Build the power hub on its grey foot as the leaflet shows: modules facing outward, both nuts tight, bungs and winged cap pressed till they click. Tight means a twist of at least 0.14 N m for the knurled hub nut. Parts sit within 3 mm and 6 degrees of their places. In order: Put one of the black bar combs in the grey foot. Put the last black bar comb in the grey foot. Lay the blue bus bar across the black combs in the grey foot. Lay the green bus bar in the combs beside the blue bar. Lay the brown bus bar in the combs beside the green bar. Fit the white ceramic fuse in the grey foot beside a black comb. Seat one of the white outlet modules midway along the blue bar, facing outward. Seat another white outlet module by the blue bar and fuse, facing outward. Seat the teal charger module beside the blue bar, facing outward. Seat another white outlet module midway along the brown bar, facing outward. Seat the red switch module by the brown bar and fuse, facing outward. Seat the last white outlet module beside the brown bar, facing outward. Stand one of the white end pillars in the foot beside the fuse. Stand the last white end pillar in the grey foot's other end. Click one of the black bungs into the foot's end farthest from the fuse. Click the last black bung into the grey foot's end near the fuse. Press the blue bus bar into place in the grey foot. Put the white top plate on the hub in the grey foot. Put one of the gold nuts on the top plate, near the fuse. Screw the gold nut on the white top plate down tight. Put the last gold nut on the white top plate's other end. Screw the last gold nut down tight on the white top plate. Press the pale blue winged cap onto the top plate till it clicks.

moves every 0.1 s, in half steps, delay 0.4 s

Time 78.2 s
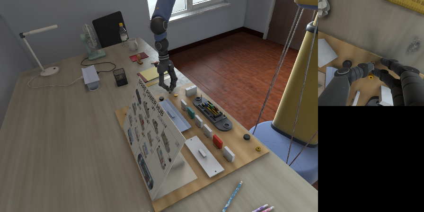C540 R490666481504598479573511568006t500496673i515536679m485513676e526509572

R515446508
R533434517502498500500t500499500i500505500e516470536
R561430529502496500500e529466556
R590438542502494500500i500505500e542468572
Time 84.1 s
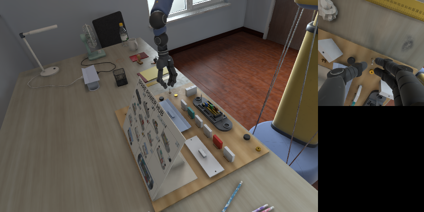C540 R490660481504598480573511567018t500479676i515520678m485519678e527507574

hold
hold
hold
hold
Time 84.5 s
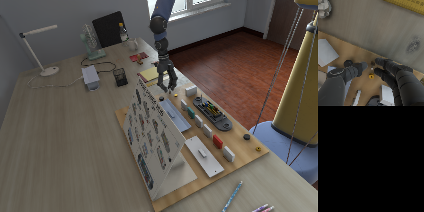C540 R490666480504598480573511567018t500479676i515520678m485519678e526510571

hold
Rt500509497i500504499m500492497
Ri500505500
Rt500508497i500505500m500492497
Rt500507498i500506501m500493497
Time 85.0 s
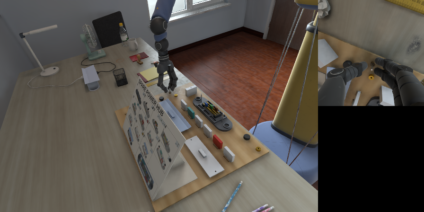C540 R490666480504598480573511567018t500479676i515520678m485519678e526510571

Rt500507499i500506501m500493497
Ri500506501m500493497
Rt500505500i500506501m500493497
Rt500506499i500506500
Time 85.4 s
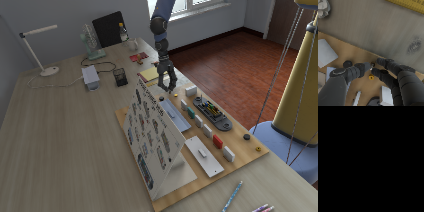C540 R490666480504598480573511567007t500489673i515525678m485510675e526510571

Ri500505500
Rt500506498i500505500
Ri500506500
hold
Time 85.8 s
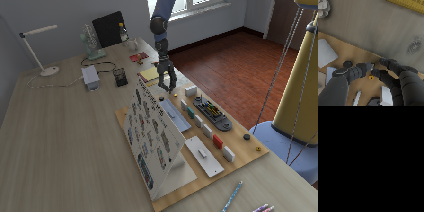C540 R490666480504598480573511567007t500492674i515533679m485510674e526510571

R504494499
R504482499
R507468503
R529456514500498500500
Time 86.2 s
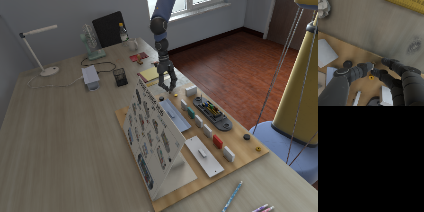C540 R490666480504598480573511567009t500493674i515539679m485510675e526510571

R557452527e524474549
R588456544500496500500e537472567
R610460555500494500500e550474581
R623466561500494500500e556478582
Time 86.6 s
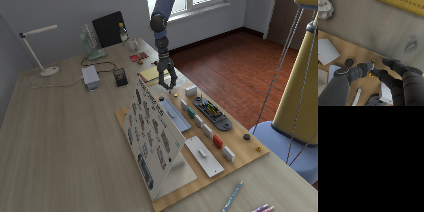C540 R492661482504598480573511568010t500493674i515540679m485510675e528507575

R623466559500494498500
R622462551500492498500
R626458540500492498500
R621448509500494498500
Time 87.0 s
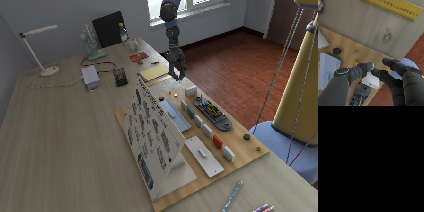C540 R513653492503598480570512570010t500493674i515540679m485510675e538501592

R605440471502494498500
R567440424502494498500
R527446390500494498500
R493452369500492498500e420508406
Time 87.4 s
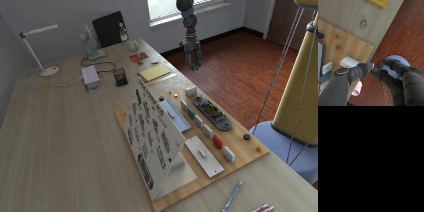C540 R538644500505598480567512573010t500493674i515540679m485510675e550497606

R476460366
R464474366500494500500
R465494370500494500500
R467528382500492500500
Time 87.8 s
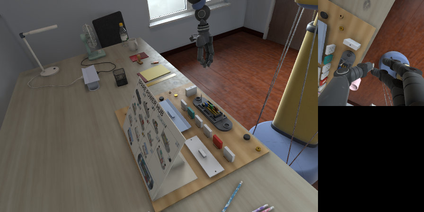C540 R546633481506598480564512576010t500493674i515540679m485510675e540499594

R473564397500494500500e447534383
R480596426500494502500e463544407
R489610459e481554434
R497598484498498502500e494550462
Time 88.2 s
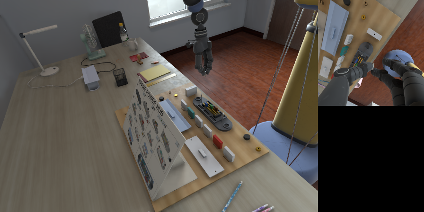C540 R538633454508598481560511579010t500493674i515540679m485510675e524502569

R500570498e501538482
R503536504e503522495
Re502506502
hold
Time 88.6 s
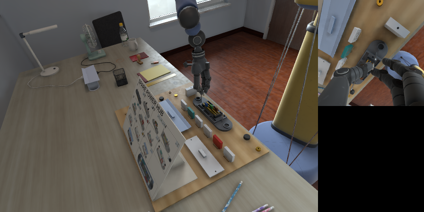C540 R534653443508598482558510581010t500493674i515540679m485510675e518512551

R502498500
hold
hold
hold
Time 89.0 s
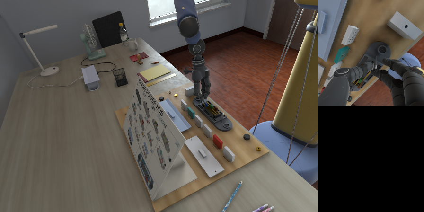C540 R534658443508598481558511581010t500493674i515540679m485510675e518514550

R502500502494498499500
R502504502487496496500
R501506504485496494500
R500504502483498495500
R500506502483498495500
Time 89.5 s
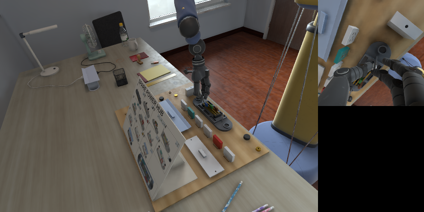C540 R534658443508598480557512581010t500493674i515540679m485510675e518515552

R502506502485498496500
R502504500489498498500
R502504502
hold
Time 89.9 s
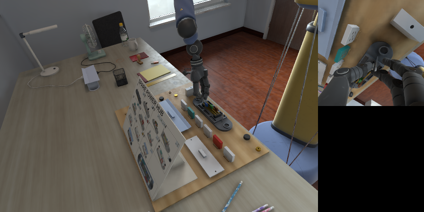C540 R534660443512595470556518581010t500493674i515540679m485510675e522516559

hold
R502498502
hold
R501498504
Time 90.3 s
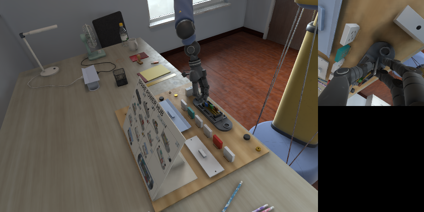C540 R534661443514593465556522580010t500493674i515540679m485510675e523516561

hold
R502498500507500503500
R505498495513500506500
R507498491515500508500
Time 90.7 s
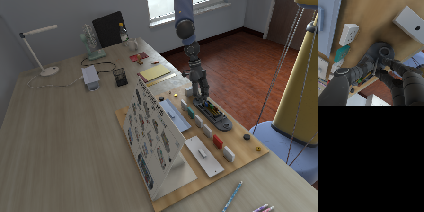C540 R534661443514593465556522580010t500493674i515540679m485510675e523516562

R507498491515500508500
R507496493515500508500
R505496493515500506500
R505496495509500505500
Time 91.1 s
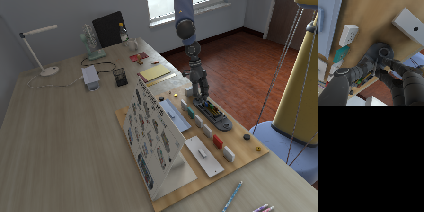C540 R534662443511595470555519581010t500493674i515540679m485510675e521517557

hold
hold
hold
hold
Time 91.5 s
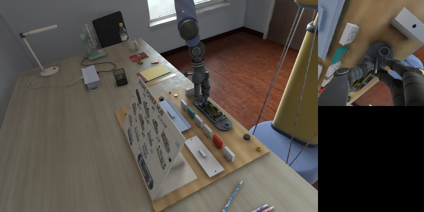C540 R534662442507598479555513583009t500493674i515540679m485510675e518517550

Rt500490504i500506500m500503500
Rt500489504
Rt500489504m500503499
Rt500489504i500505499m500503499
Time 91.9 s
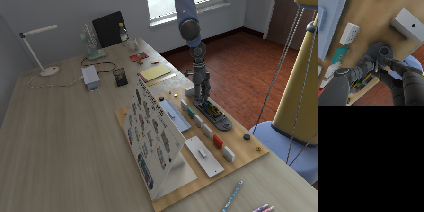C540 R535662442506598480555513583010t500493674i515540679m485510675e518517550

Ri500505499m500504499
Rm500505500
Rt500493503m500504501
Rt500494502i500501500m500502501
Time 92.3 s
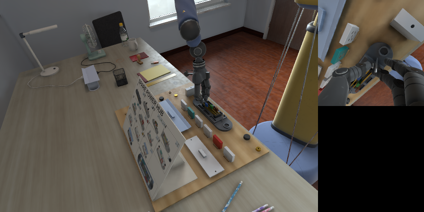C540 R535662443506598480555513583019t500488676i515546679m485513674e518517550

Rt500495502
Rt500496501
Rt500497501
Rt500498501
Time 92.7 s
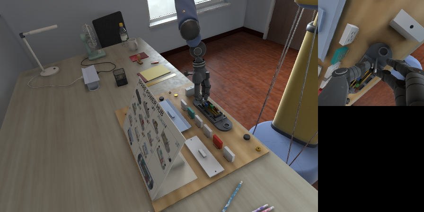C540 R534662443506598480555513583024t500487677i515550678m485518674e518517550

hold
Rt500497502
R502498502
R499498506t500495503
R495498509t500495502
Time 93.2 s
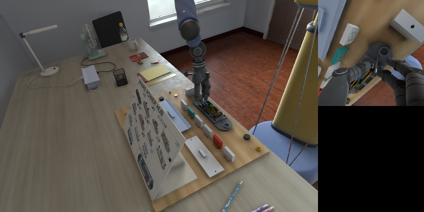C540 R534662443506598480555513583023t500489676i515550678m485518674e518517550

R496498511t500498500
Rt500502499m500500501
Rm500498501
Rt500503499
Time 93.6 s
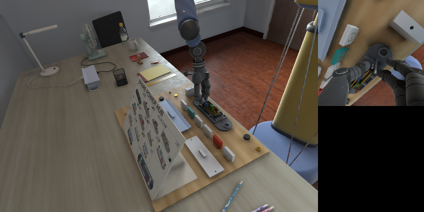C540 R534662444506598480555513583027t500485678i515550678m485518674e519517551

Rm500498501
Rt500503498m500497501
Rm500497501
Rt500502499m500497501
Rm500497501
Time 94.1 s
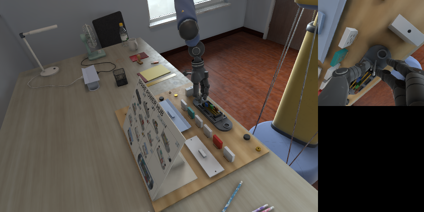C540 R533662444506598480555513583024t500487677i515550678m485517676e519516552

Rm500497500
Rm500497500
Rm500498501
hold
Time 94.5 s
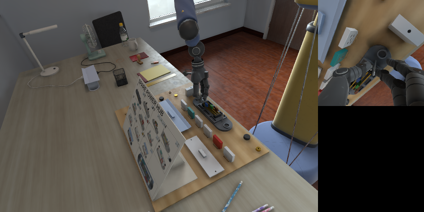C540 R533662445506598480555513583019t500490676i515550678m485513677e519516552

hold
Rm500498500
hold
Rm500498500
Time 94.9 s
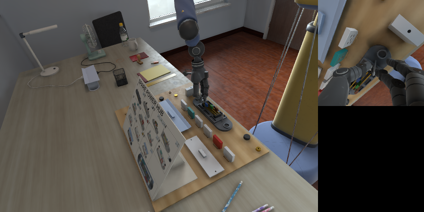C540 R533662445506598480555513583018t500490676i515550678m485511678e519516552

hold
hold
Rm500500499
R504498499m500501499
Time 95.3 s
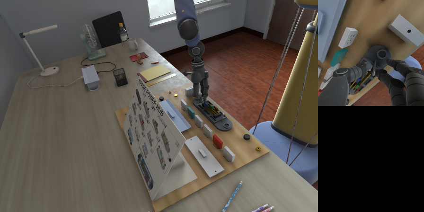C540 R533662445506598480555513583018t500490676i515550678m485510678e519516552

R506498499m500502499
R508498499
hold
Rm500499501
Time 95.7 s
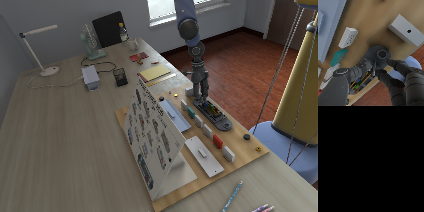C540 R533662445506598480555513583018t500490676i515550678m485510678e519516552

R500496502
hold
R500496502
R500498502
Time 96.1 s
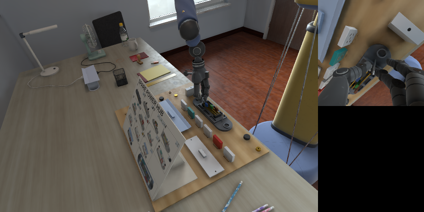C540 R534662444506598480555513583019t500490676i515550678m485512678e519517552

hold
hold
hold
hold
